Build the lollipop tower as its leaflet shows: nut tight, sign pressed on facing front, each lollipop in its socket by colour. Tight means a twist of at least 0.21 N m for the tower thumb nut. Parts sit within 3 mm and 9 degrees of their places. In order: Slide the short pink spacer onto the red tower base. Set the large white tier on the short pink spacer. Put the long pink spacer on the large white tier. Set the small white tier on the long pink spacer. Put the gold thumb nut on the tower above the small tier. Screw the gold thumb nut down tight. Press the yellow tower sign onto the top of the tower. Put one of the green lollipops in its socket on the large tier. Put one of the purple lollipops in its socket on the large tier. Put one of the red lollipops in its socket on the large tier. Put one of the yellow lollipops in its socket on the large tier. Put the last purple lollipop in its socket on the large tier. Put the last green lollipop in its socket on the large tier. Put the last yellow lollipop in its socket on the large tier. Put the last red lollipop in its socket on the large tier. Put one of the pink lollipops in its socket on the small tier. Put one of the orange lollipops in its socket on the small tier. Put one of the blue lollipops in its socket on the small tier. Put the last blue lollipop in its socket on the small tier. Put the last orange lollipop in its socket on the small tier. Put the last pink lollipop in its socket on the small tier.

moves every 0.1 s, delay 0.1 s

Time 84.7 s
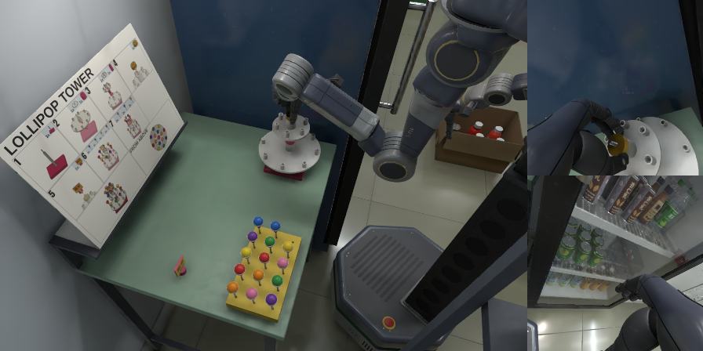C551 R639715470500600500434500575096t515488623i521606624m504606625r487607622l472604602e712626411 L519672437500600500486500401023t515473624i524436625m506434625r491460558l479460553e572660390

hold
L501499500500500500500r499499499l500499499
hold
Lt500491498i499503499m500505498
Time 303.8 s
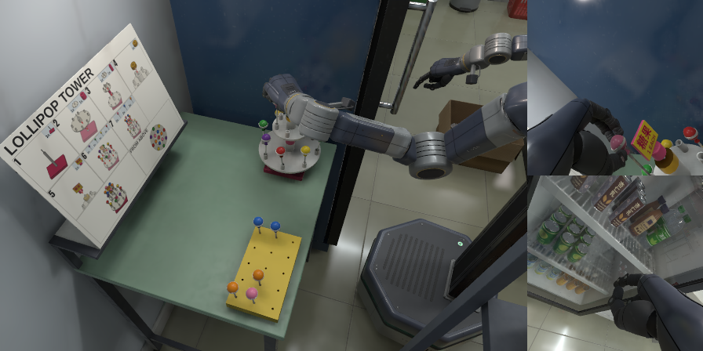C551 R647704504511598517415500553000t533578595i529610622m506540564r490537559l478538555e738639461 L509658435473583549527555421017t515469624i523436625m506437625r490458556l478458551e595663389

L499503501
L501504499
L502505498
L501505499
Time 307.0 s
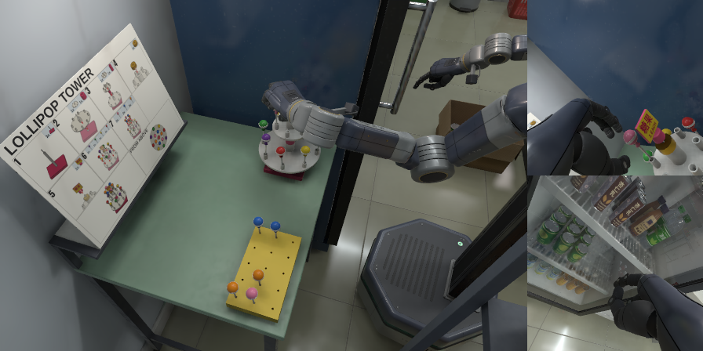C551 R647704504511598517415500553000t533578595i529610622m506540564r490537559l478538555e738639461 L509658423472585545534553422033t515477625i524429625m506429625r490460566l479461560e596664386

L494511444497491496500
L494513443497491495500
L493514443497490495500e494499491
L493515444497490496500e492498491
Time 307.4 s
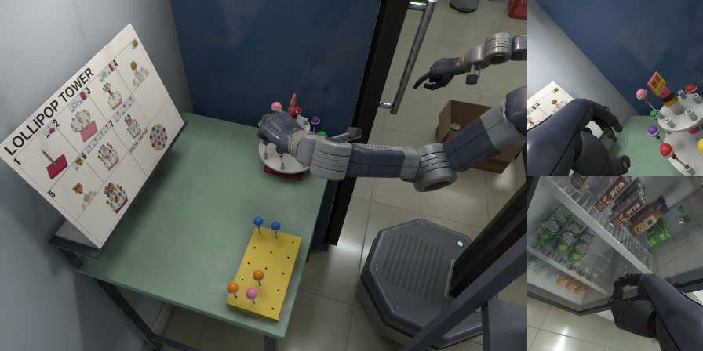C551 R646704504511598517415500553000t533578595i529610622m506540564r490537559l478538555e738639461 L505665394471589536550546427033t515477625i524429625m506429625r490460566l479461560e594664381

L493516444498490496500
L493517444498490495500
L493518445497490495500
L493518445498489495500
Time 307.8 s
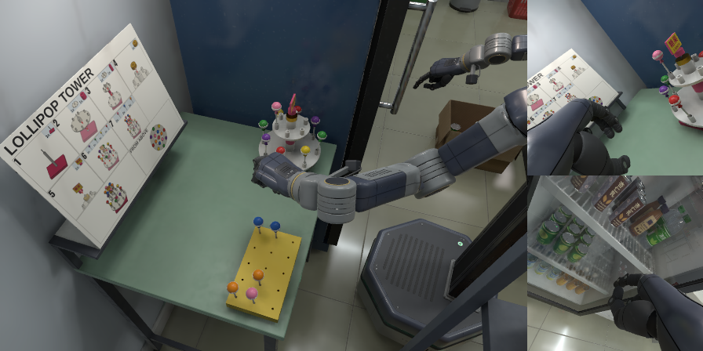C551 R646704504511598517415500553000t533578595i529610622m506540564r490537559l478538555e738639461 L502672372473591530562541433033t515477625i524429625m506429625r490460566l479461560e590663375

L493519445498489495500
L493521445498488494500
L493523447499488494500
L494524448499487494500
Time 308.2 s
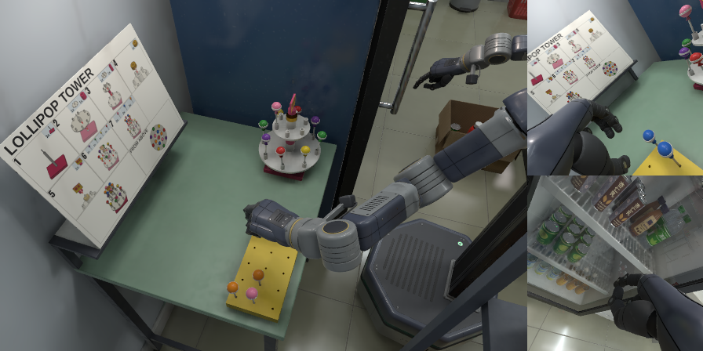C551 R646704504511598517415500553000t533578595i529610622m506540564r490537559l478538555e738639461 L499682348477594524577533445033t515477625i524429625m506429625r490460566l479461560e584660367

L495522456499487494500
L497519469499489495500
L498512483499493497500
L500504494
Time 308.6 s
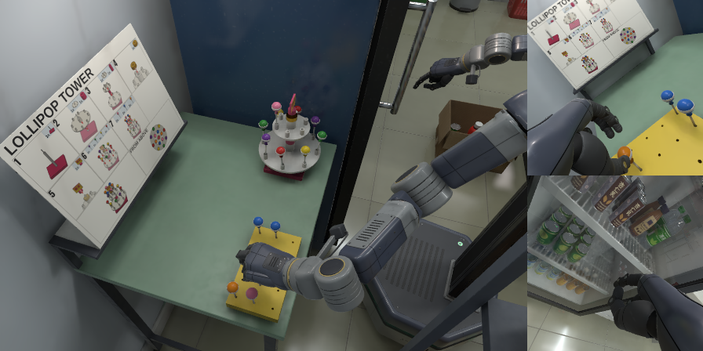C551 R646704503511598518415500553000t533578595i529610622m506540564r490537559l478538555e738639461 L497691333481596520587527458033t515477625i524429625m506429625r490460566l479461560e582658362

hold
hold
hold
hold
hold
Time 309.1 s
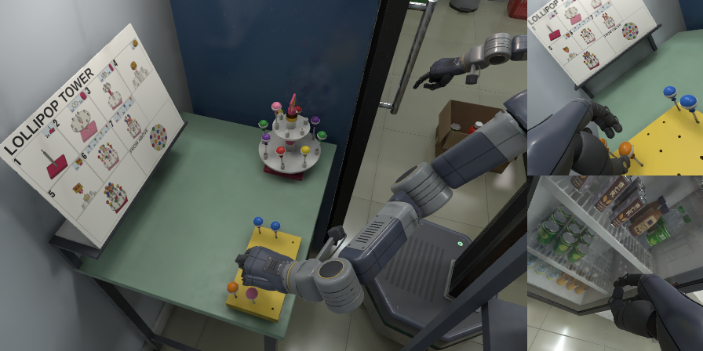C551 R646704504511598517415500553000t533578595i529610622m506540564r490537559l478538555e738639461 L497691333480596520587526458033t515477625i524429625m506429625r490460566l479461560e582658362

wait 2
L500508500t500494500i500505500m500505500
L499517500499499500500i500510500m500510500
L499515500t500494500i500505500m500505500
L500507501500500500500t500495500i500505500m500505500
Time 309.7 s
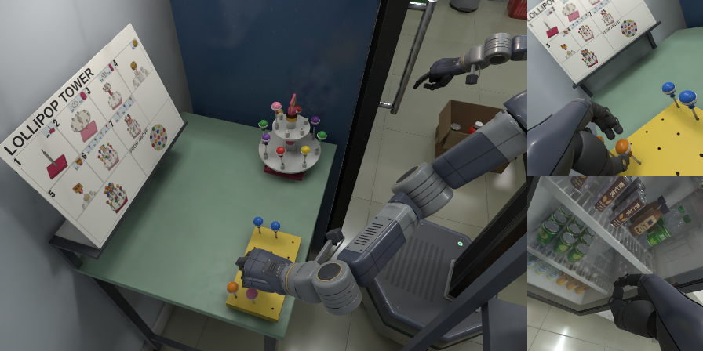C551 R646704504511598517415500553000t533578595i529610622m506540564r490537559l478538555e738639461 L496695333481596519587526458021t515472625i524436625m506436625r490460566l479461560e582658362

L501502500t500497499i500501499m500501499
L501500500t500492497i499505498m500504498r500499498l500499498
Lt501486495i499507498m500506497r500500497l501500497
Lt501486495i499507498m500507497r500500497l501499497
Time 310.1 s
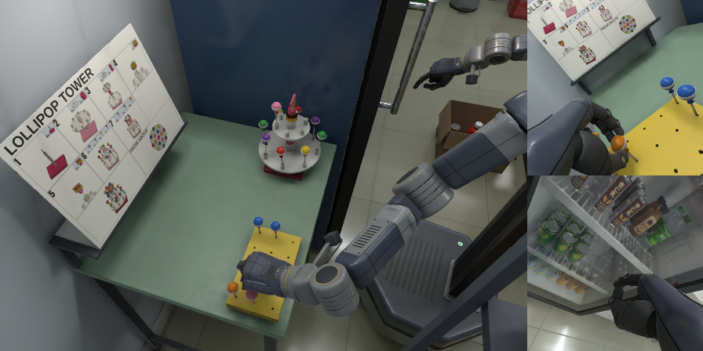C551 R646704504511598517415500553000t533578595i529610622m506540564r490537559l478538555e738639461 L496697333481596519587526458018t515470624i524437625m506437625r490460565l478461559e582658362

Lt501487496i499508498r500500497l501499497
L501498500r500500497
L501495500r500500497l500500498
L501490500r500500497l500500498
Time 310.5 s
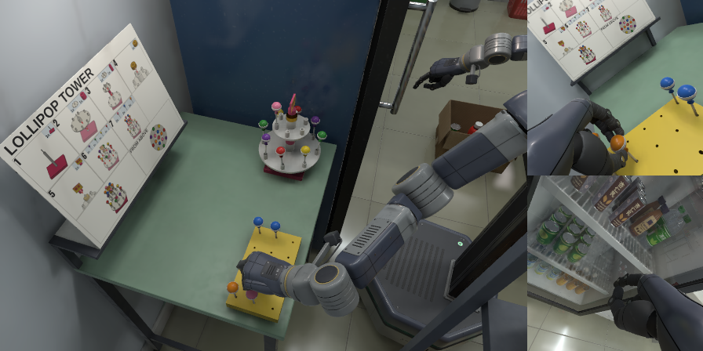C551 R646704504511598517415500553000t533578595i529610622m506540564r490537559l478538555e738639461 L496696333481596519587526458016t515469624i524437625m506438624r490460561l479460555e582658362

L501483500e495496503
L502477502500499500500r500499497l500499498
L502476511500494500500
L504476523500489501500
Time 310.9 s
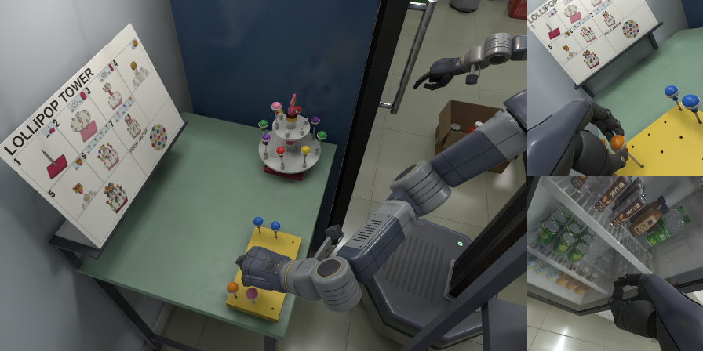C551 R646704504511598518415500553000t533578595i529610622m506540564r490537559l478538555e738639461 L496689334480596519588526460016t515469624i524437625m506438624r490459558l478459553e582658365

L507475537500486502500m500506498r500499499l500499499
L509474548499485502500
L510474552499487502500
L510476553500490501500r499499499
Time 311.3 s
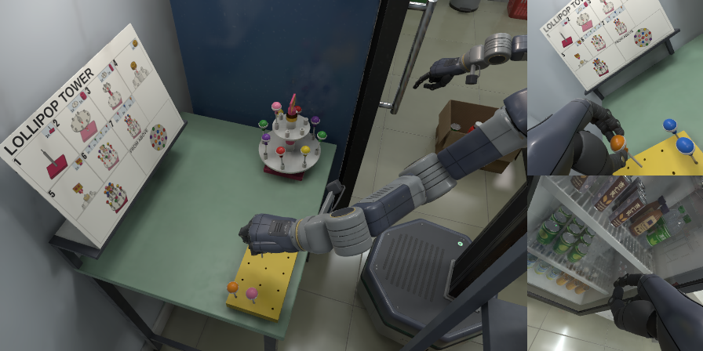C551 R646704504511598517415500553000t533578595i529610622m506540564r490537559l478538555e738639461 L499676354474596512594528481016t515469624i524437625m506438625r490458557l478458551e596666377

L511478553501491501500
L512479553501492501500
L512479554500494501500
L513480554500494500500
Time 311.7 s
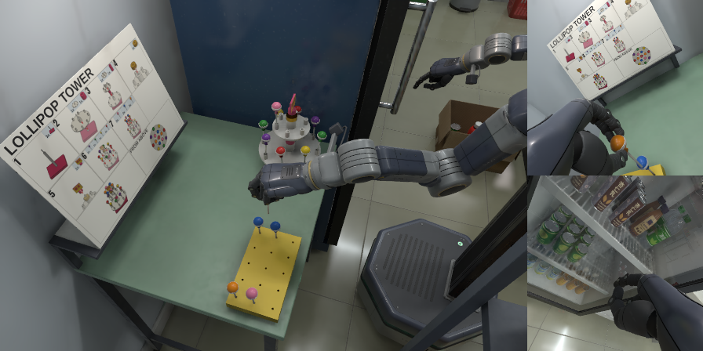C551 R646704504511598517415500553000t533578595i529610622m506540564r490537559l478538555e738639461 L503668375471595509595530492016t515469624i524437625m506438625r489458556l478458551e606669383

L513481554500494500500e508498516
L513481553500495500500
L514481553500496500500
L515482553500496500500
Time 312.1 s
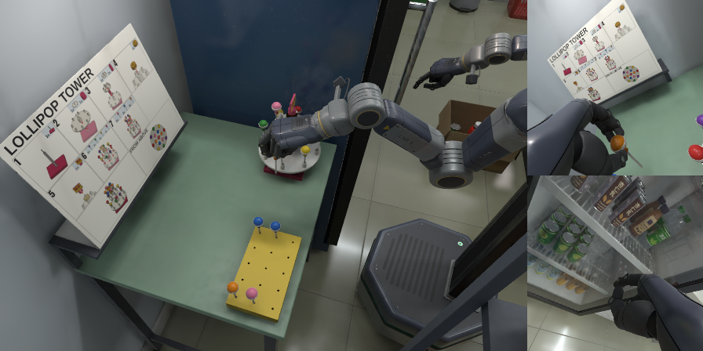C551 R646704504511598517415500553000t533578595i529610622m506540564r490537559l478538555e738639461 L509660399470595506595530499016t515469624i524437625m506438625r489458556l478458551e609667390

L515484552500496500500
L514485549500496501500t502487497
L511490539500497501500
L508496526
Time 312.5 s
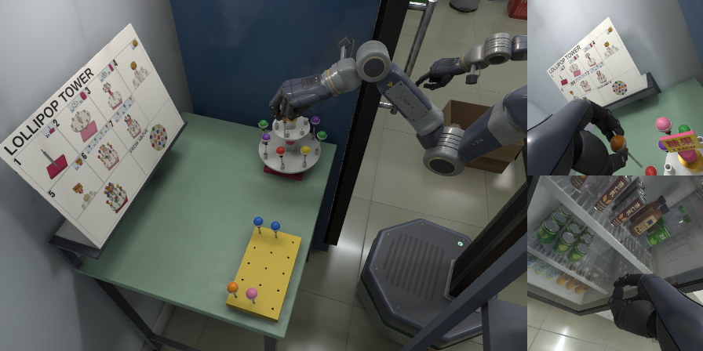C551 R647704504511598517415500553000t533578595i529610622m506540564r490537559l478538555e738639461 L515653422469595504595531505016t515469624i524438625m506438625r489458556l478458551e609664398

L504498512
hold
hold
hold
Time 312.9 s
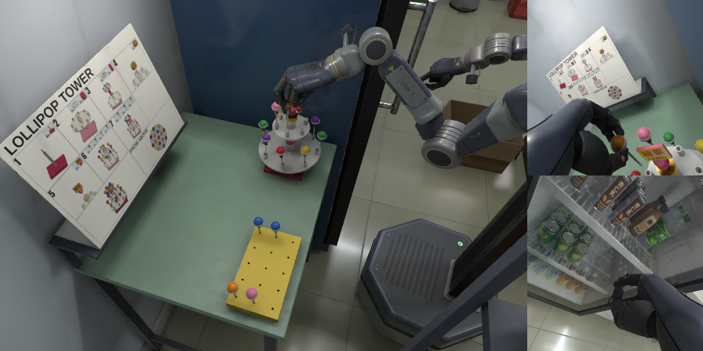C551 R647704504511598517415500553000t533578595i529610622m506540564r490537559l478538555e738639461 L516652427469595504595531506016t516469624i524437625m506438625r489458556l478458551e609664399

L501500499500499500500
L501500499
L501501499
L501503499
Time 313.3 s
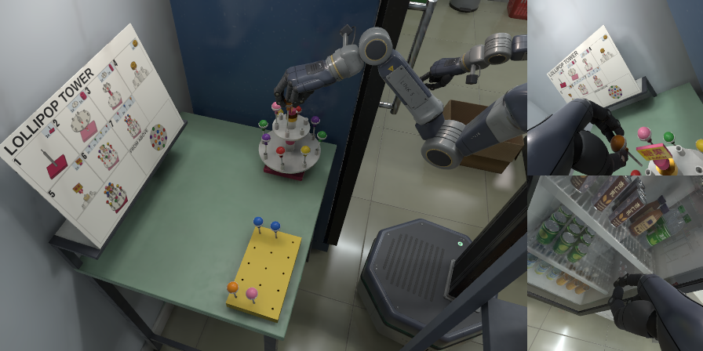C551 R647704504511598517415500553000t533578595i529610622m506540564r490537559l478538555e738639461 L516652427469595504595531507016t516469624i524437625m506438625r489458556l478458551e609664399

L502505499
L502505499
L502504499
L501505499
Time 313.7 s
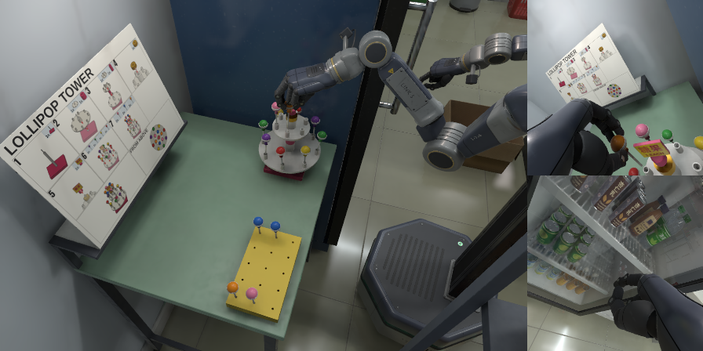C551 R647704504511598517415500553000t533578595i529610622m506540564r490537559l478538555e738639461 L516654427469595504595531507016t516469624i524437625m506438625r489458556l478458551e610665398

L501505499
L500505499
L500505499
L500505498
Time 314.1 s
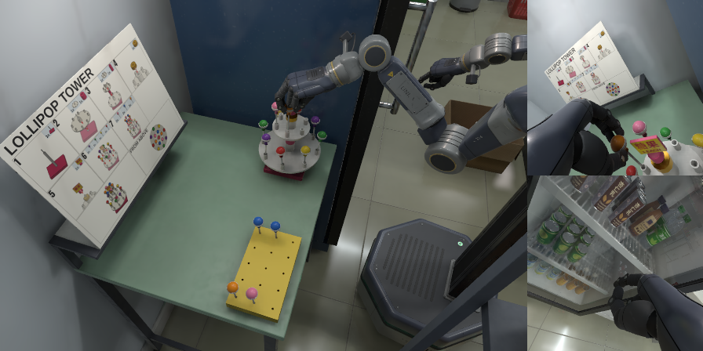C551 R647704504511598517415500553000t533578595i529610622m506540564r490537559l478538555e738639461 L516657427469595504595531506016t516469624i524437625m506438625r489458556l478458551e611665396

L499504498
L499504498
L500505499
L501505499
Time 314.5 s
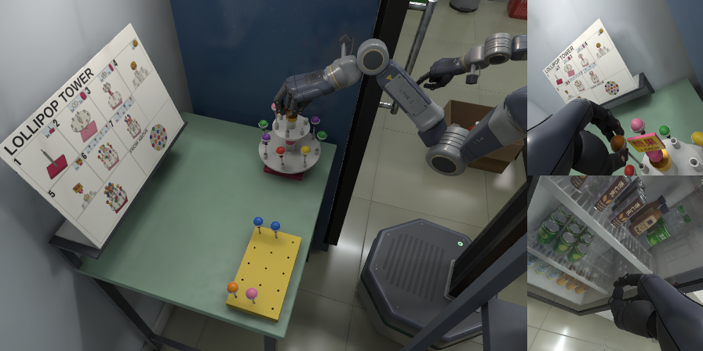C551 R647704504511598517415500553000t533578595i529610622m506540564r490537559l478538555e738639461 L516659427469595504595531507016t516469624i524437625m506438625r489458556l478458551e612666395

L502505499
L501505499
L501505499
L501505499
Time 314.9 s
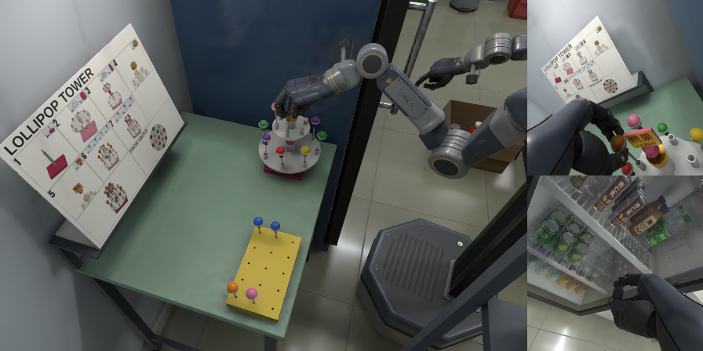C551 R647704504511598517415500553000t533578595i529610622m506540564r490537559l478538555e738639461 L516662427469595504595531507016t516469624i524437625m506438625r489458556l478458551e613667394

L501503499
hold
hold
L500501499t502489497i499507498m500505498
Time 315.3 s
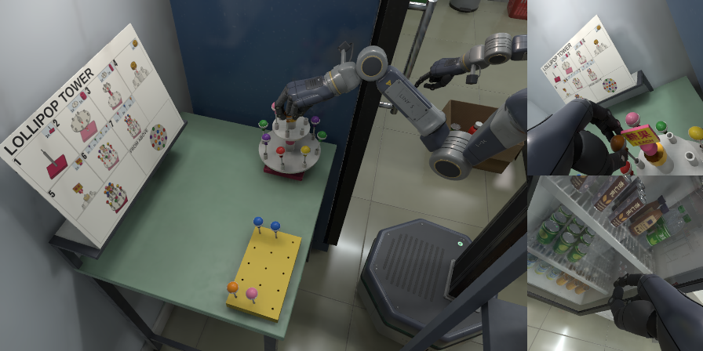C551 R647704504511598517415500553000t533578595i529610622m506540564r490537559l478538555e738639461 L516663427468595504595531507016t516469624i524437625m506438625r489458556l478458551e613667394

Lt501496499i499503499m500502499
Lt500501500i500499500m500499500
Lt500502500i500498500m500498500
Lt500503500i500497500m500497500
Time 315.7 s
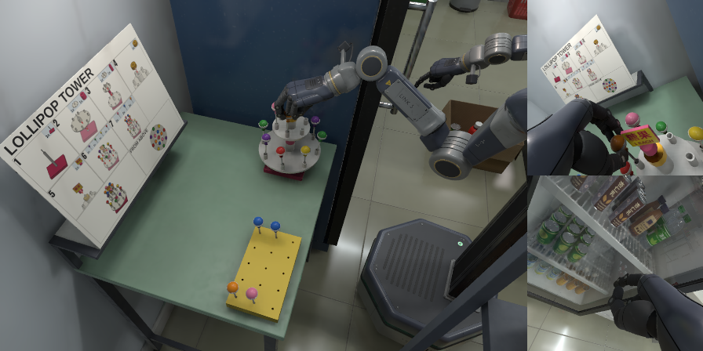C551 R647704504511598517415500553000t533578595i529610622m506540564r490537559l478538555e738639461 L516663427469595504595531507019t516470624i524436625m506437625r489458556l478458551e613667394

Lt500504500i500496500m500496500
Lt500506500i500494500m500494500r500502503l500500502
Lr500502506l501502505
Lm500496500r501502506l500501503
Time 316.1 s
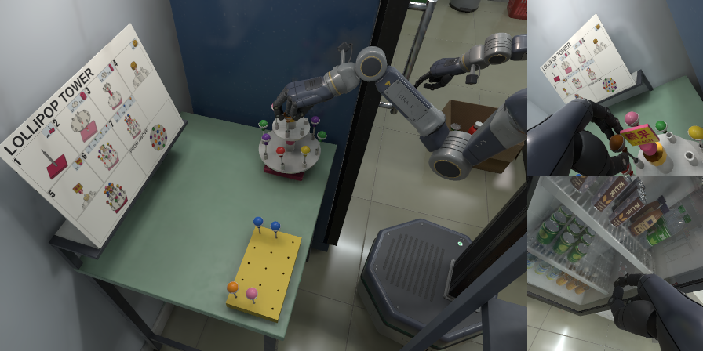C551 R647704504511598517415500553000t533578595i529610622m506540564r490537559l478538555e738639461 L516663427469595504595531507031t516476624i524430625m506431625r490459559l478459554e613667393

Lr500500502l501502505
Lr500500502
L501499499r500500502
L501498499l500500502
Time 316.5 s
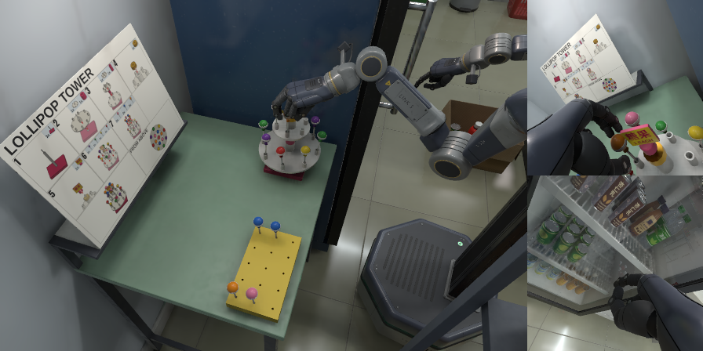C551 R647704504511598517415500553000t533578595i529610622m506540564r490537559l478538555e738639461 L516663427469595504595531507033t515477624i524429625m506429625r490460563l479461558e613667393

L502495499r500500502
L503492499r500500502
L504488499
L505485498500501500500
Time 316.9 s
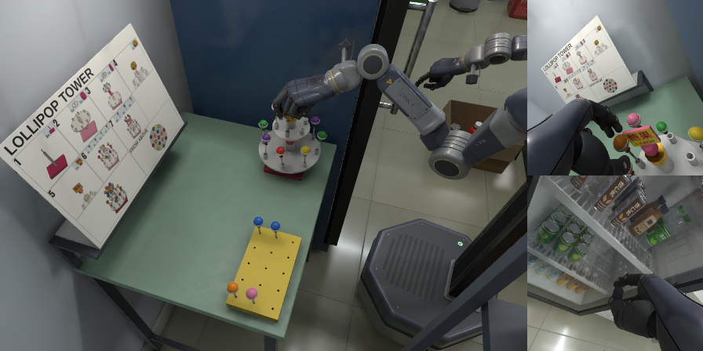C551 R647704504511598517415500553000t533578595i529610622m506540564r490537559l478538555e738639461 L517661427469595504595531507033t515477624i524429625m506429625r490460565l478461560e612666395

L503490490498503501500
L499499480496506502500
L496509466494509503500t499500500
L495516454492510504500
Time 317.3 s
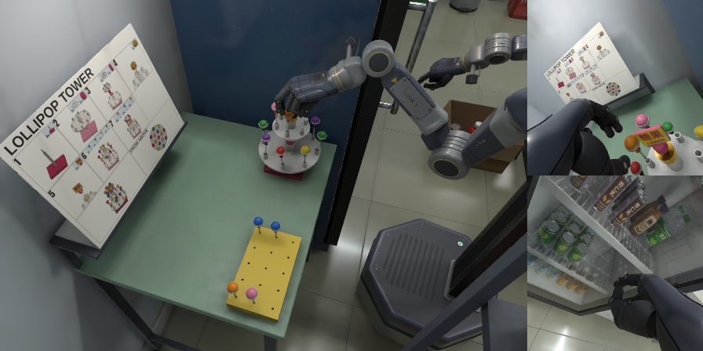C551 R647704504511598517415500553000t533578595i529610622m506540564r490537559l478538555e738639461 L517658421467594502594533499033t516477624i524429625m506428625r490460566l478461560e614668390

L494520449492511505500
L494523448492511505500
L495524448493511506500
L495525450493511507500
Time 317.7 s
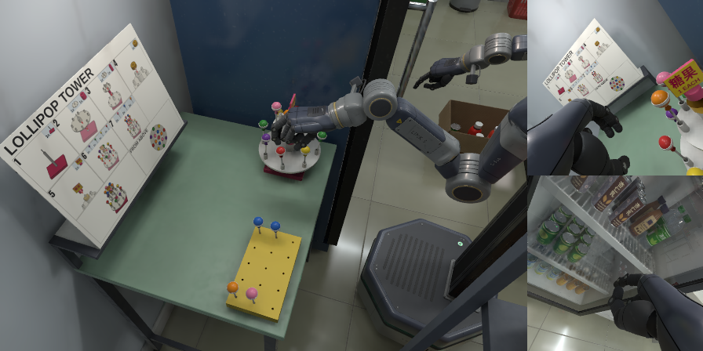C551 R647704504511598517415500553000t533578595i529610622m506540564r490537559l478538555e738639461 L514669396459591496589539476034t515477624i524429625m506428625r490460566l478461560e622672375

L495527451493511507500
L495529451493512507500
L495530453494512508500
L496530456494512509500
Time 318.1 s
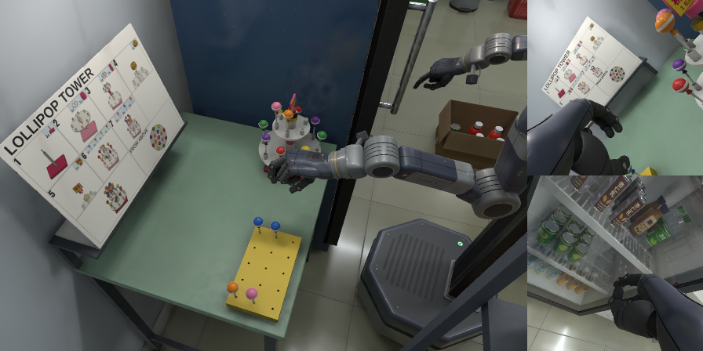C551 R647704504511598517415500553000t533578595i529610622m506540564r490537559l478538555e738639461 L511681374448585495578545457034t515477624i524429625m506428625r490460566l478461560e630673369

L497527465495511509500
L498522476496509508500
L499513487497506505500
hold
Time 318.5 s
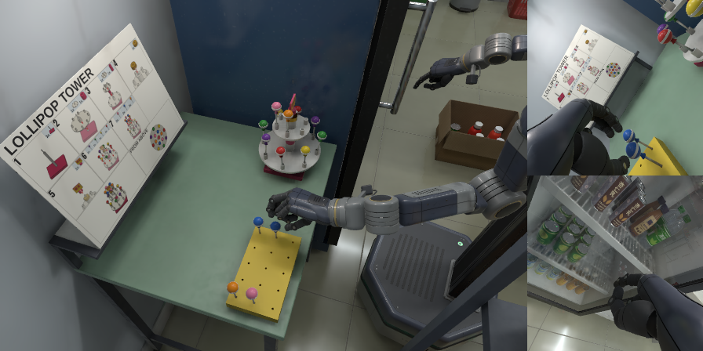C551 R646704504511598517415500553000t533578595i529610622m506540564r490537559l478538555e738639461 L510691363439579497568549445034t515477624i524429625m506428625r490460566l478461560e629673370

L501500500500501501500
L501499501
hold
Lt500498500i500502500m500501500
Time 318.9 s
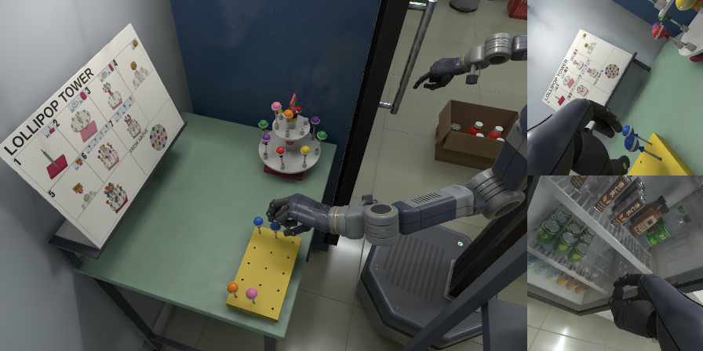C551 R647704504511598517415500553000t533578595i529610622m506540564r490537559l478538555e738639461 L510691363438578497566550444034t515477624i524429625m506428625r490460566l478461560e629673370

L498507503t500490500i500510500m500510500
L494515506t501497500i500501500m500501500
L494514506i500501500m500500501
L497508503t500496500i500504500m500504500
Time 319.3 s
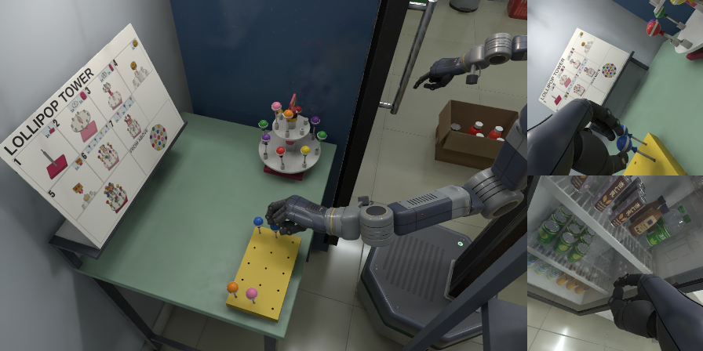C551 R647704504511598517415500553000t533578595i529610622m506540564r490537559l478538555e738639461 L508696365438579497566550444025t515473624i524433625m506432625r490460566l478461560e628673370

L499503501t500496500i500504500m500504500
Lt500496500i500505500m500505500
Lt500497499i499502499m500501499
Lt501491497i499504498m500504498r500499498l501500498
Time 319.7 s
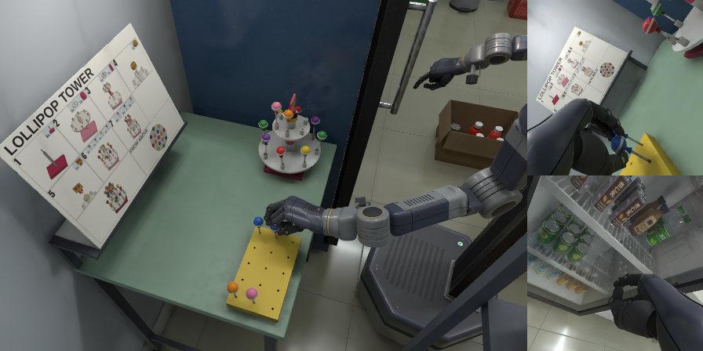C551 R647704504511598517415500553000t533578595i529610622m506540564r490537559l478538555e738639461 L507697365438579497566550444020t515471625i524437626m506436625r490460566l478461560e628673370

Lt502485495i498506498m500506497r500500497
Lt502485495i499507498r500500497l501500497
L501496500r500500497
L501492500t501487496i499508498m499506498r500500497l500500498
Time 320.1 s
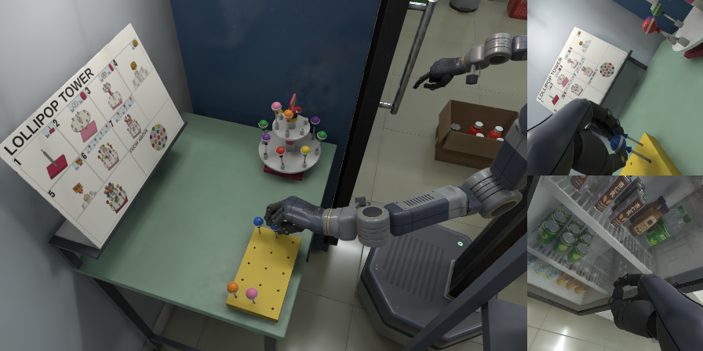C551 R646704504511598517415500553000t533578595i529610622m506540564r490537559l478538555e738639461 L507696365438578497566550444017t515469624i524436625m506436625r490460562l479461557e628673370

L501486500r500500497l500500498
L501479500r500500497l500500498
L504474507500502500500
L508473516500504500500r500499498l500499498
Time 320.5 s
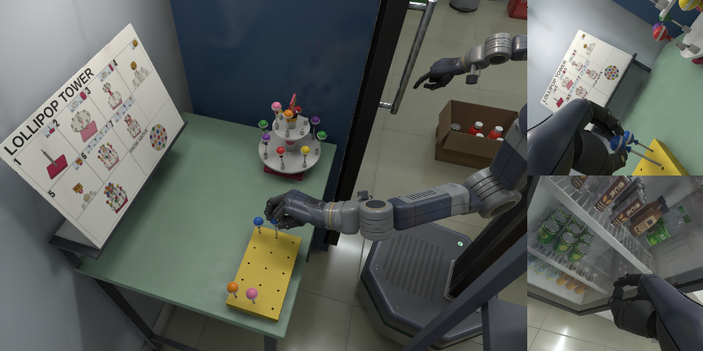C551 R646704504511598517415500553000t533578595i529610622m506540564r490537559l478538555e738639461 L508688366438578498565550443017t515468623i524437625m505436625r490460559l479460554e628673371

L513473529500505500500
L516471540500506501500
L517471545500506501500r499499498l500499498
L517472547501505500500
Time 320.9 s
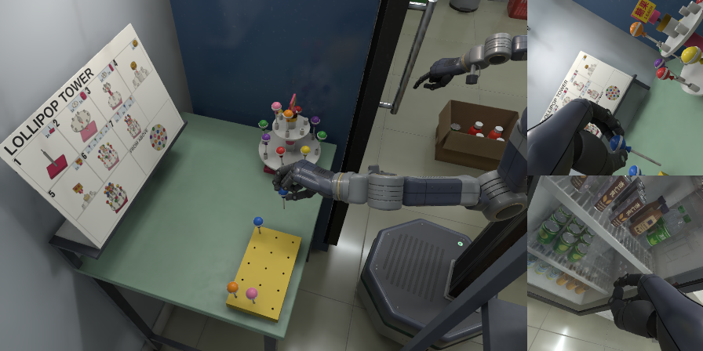C551 R647704504511598517415500553000t533578595i529610622m506540564r490537559l478538555e738639461 L514675383437578503560550438017t515468623i524437625m505436625r490459557l478459552e632673368

L516473548501505500500
L515474548500505501500r500498499
L514475549500506501500
L513475550501506501500
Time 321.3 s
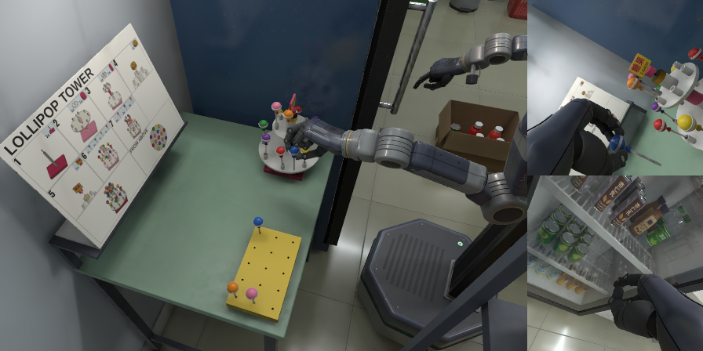C551 R647704504511598517415500553000t533578595i529610622m506540564r490537559l478538555e738639461 L521664405437578508554551433017t515468623i524437625m505436625r490457556l478459551e631673367

L513477549501505501500
L513479547501505500500
L510484538501504500500
L506492527500503500500
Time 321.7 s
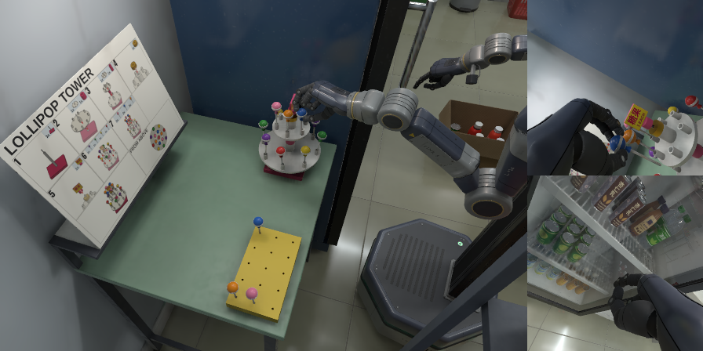C551 R647704504511598517415500553000t533578595i529610622m506540564r490537559l478538555e738639461 L525655425438577513549552430017t515468623i524437625m505436625r490457556l478459551e625673371

L503497514500502501500
hold
L501499499500501500500t500488497m501506498
hold
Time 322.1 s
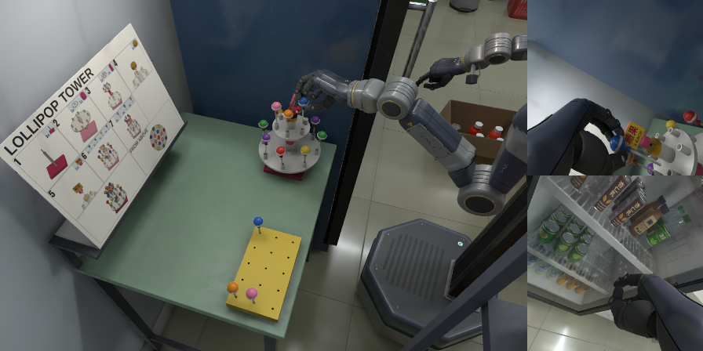C551 R647704504511598517415500553000t533578595i529610622m506540564r490537559l478538555e738639461 L526654429438577514548552429017t515468624i524437625m506436625r490457556l478459551e624673372

hold
hold
hold
L501500498
hold
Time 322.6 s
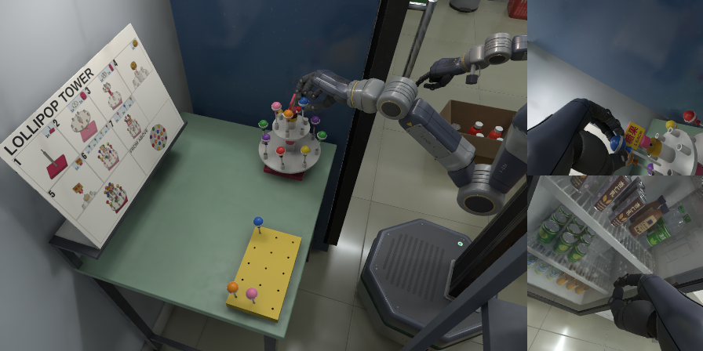C551 R647704504511598517415500553000t533578595i529610622m506540564r490537559l478538555e738639461 L526654429438577515547552429017t515469624i524437625m506436625r490457556l478459551e624673372

L500500498
hold
hold
hold
L501501498
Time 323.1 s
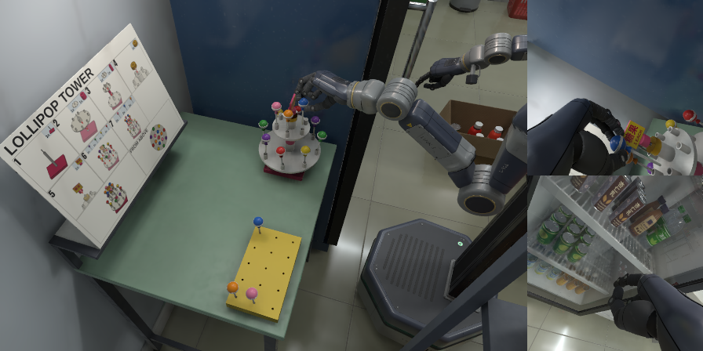C551 R647704504511598517415500553000t533578595i529610622m506540564r490537559l478538555e738639461 L526654429438577515547552429017t515469624i524437625m506436625r490457556l478459551e624673372

L502503498
L503504497
L502505498
L501505499
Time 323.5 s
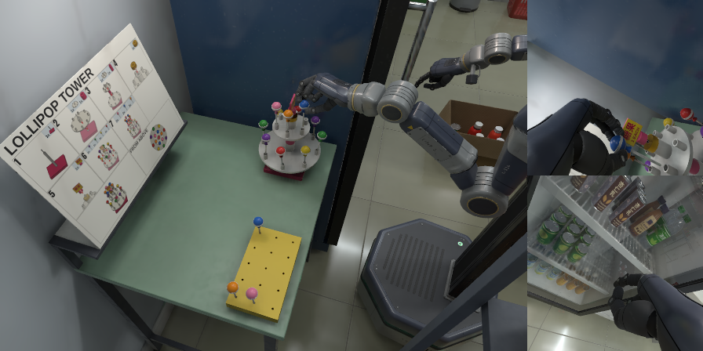C551 R647704504511598517415500553000t533578595i529610622m506540564r490537559l478538555e738639461 L527656428438577515547552429017t515469624i524437625m506436625r490457556l478459551e626673371

L501505499
L499504500
L497504500
L497503500
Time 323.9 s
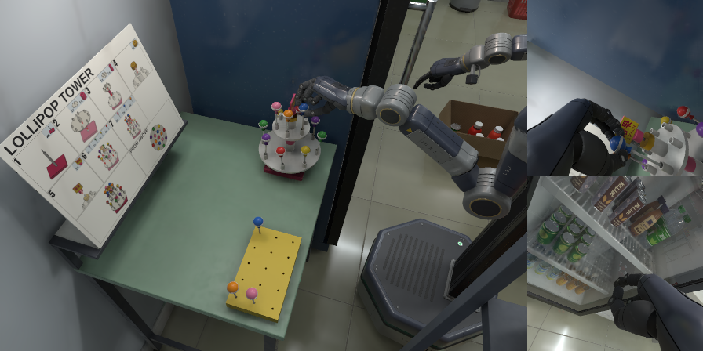C551 R647704504511598517415500553000t533578595i529610622m506540564r490537559l478538555e738639461 L526658429438577515547552429017t515469624i524437625m506436625r490457556l478459551e626673370

L499504499
L501505499
L502505499
L502505499
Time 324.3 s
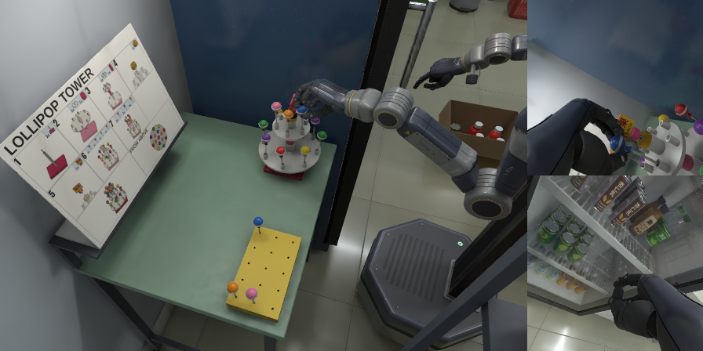C551 R647704504511598517415500553000t533578595i529610622m506540564r490537559l478538555e738639461 L526661428438577515548552429017t515469624i524437625m506436625r490457556l478459551e627673369

L501505499
L501505499
L501504499
hold
